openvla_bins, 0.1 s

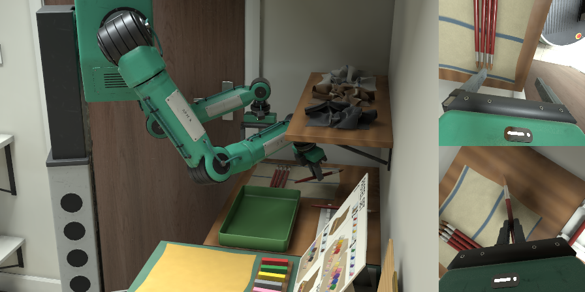R 322 97 1925, 38 77 51, 50 30 -82, 10. L 146 -1 2103, 2 94 35, -97 -6 22, 110. Base. Camera 1629, -1 -94 -35

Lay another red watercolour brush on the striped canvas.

122 126 136 126 115 122 0 128 128 128 128 128 128 255 128 128 128
